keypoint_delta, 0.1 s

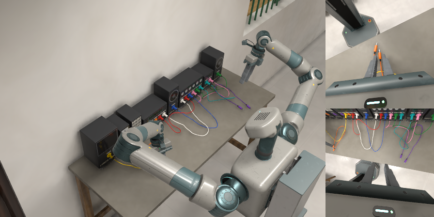R 474 1267 1570, -24 96 -11, 66 25 71, 35. L 31 1537 1149, 17 94 -30, -87 0 -50, 19. Base. Camera 1580, 1 69 73, 100 -2 0

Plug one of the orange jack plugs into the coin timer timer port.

R500500500 L502524496498500501500499498 B500500500
